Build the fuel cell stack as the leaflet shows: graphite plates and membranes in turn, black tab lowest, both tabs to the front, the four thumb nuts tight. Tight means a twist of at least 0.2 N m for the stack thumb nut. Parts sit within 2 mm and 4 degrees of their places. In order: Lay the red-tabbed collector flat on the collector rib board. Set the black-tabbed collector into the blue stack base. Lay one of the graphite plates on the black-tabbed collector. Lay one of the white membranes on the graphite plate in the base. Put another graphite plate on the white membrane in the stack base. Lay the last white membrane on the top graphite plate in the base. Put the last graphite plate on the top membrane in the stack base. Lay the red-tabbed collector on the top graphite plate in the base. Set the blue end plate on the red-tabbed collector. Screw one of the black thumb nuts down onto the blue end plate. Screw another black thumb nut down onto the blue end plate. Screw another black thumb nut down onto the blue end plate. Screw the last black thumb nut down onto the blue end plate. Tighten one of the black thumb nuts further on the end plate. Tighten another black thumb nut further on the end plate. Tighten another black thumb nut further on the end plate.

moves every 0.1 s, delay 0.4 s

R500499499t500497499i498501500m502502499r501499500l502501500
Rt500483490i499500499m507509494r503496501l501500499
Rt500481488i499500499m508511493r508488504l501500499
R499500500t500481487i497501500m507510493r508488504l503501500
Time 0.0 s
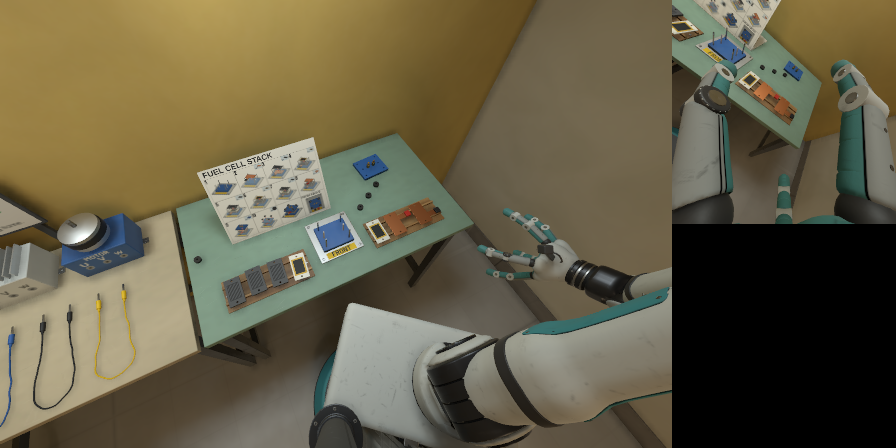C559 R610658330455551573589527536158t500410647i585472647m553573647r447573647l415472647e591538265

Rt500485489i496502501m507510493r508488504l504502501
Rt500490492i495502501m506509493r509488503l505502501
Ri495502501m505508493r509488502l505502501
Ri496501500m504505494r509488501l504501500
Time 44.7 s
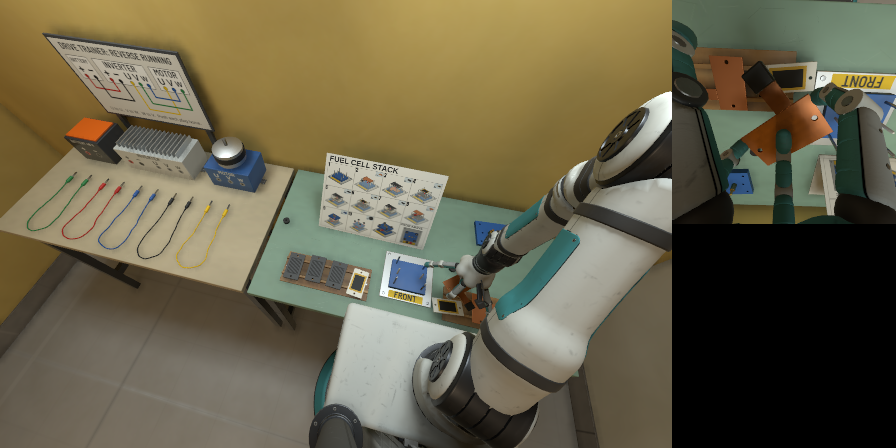C559 R597710321500600499463501593145t500381627i556484648m569595629r502496636l445484648e585549298

R462499515500520501500
R469499513501520501500
R479501509501518501500
R488503505500514501500
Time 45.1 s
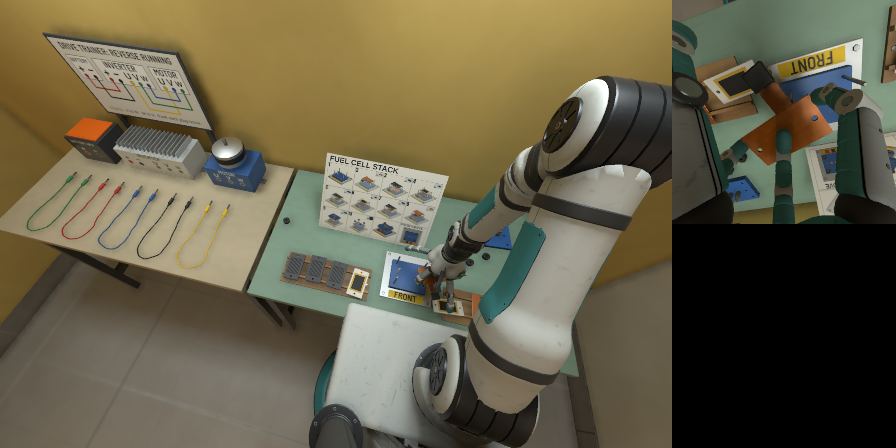C559 R578710329501600500492500600145t500381627i556484648m569595629r502496636l445484648e572549304

R495504502500508501500
R499504500500504500500
R500503499
hold
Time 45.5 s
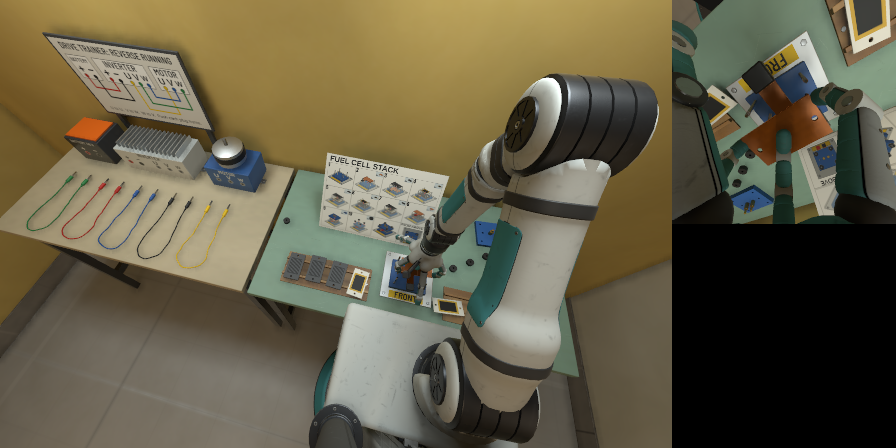C559 R566711334500600500519500598145t500381627i556484648m569595629r502496636l445484648e563550308

R501499499
hold
hold
hold
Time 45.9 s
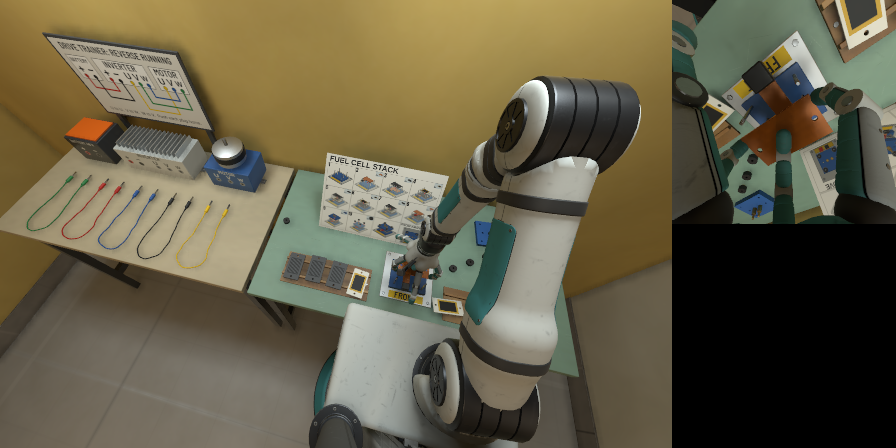C559 R565713335500600500525500597145t500381627i556484648m569595629r502496636l445484648e561551310

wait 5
R502499498
hold
hold
hold
R501504499499500501500
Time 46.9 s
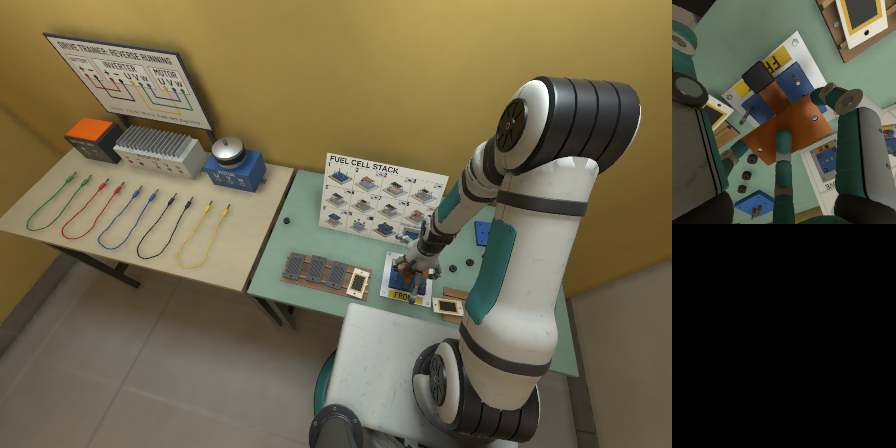C559 R565713335500600500525500597145t500381627i556484648m569595629r502496636l445484648e562552310

R502510500498500502500
R502513500497499502500
R501512499497499502500
R501509499
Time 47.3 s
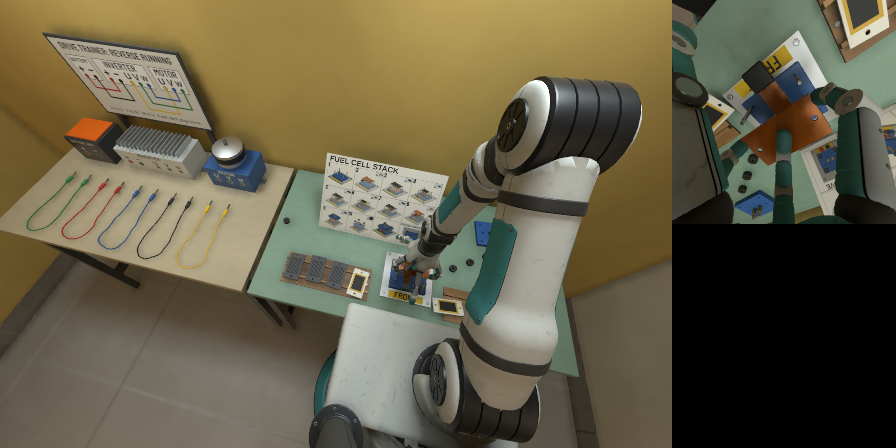C559 R565713334500600500525500597145t500381627i556484648m569595629r502496636l445484648e562552310

R501506499
R501505498
R501504499
R501504499
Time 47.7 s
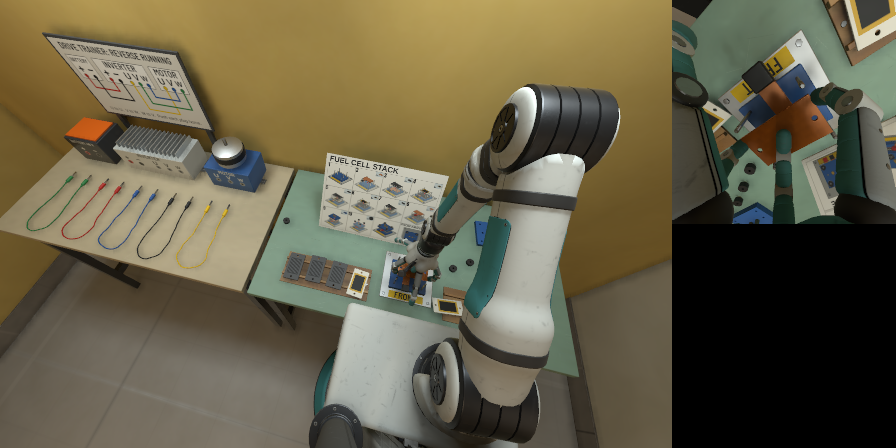C559 R566719334497600495524505597145t500381627i556484648m569595629r502496636l445484648e564557314

R500503499
hold
R501500499r500502502
hold
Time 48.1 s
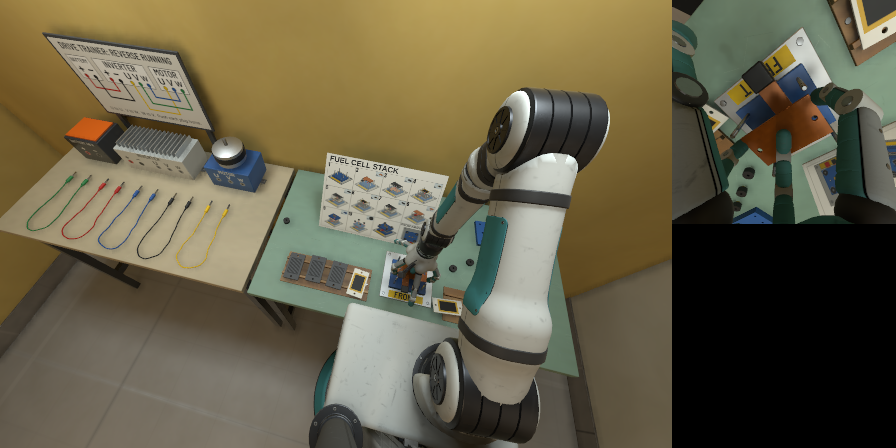C559 R566722335497600496524505597145t500381627i556484648m569595629r502496636l445484648e564559316

hold
R501504499r499502501
R501510499
R501513499r498502501
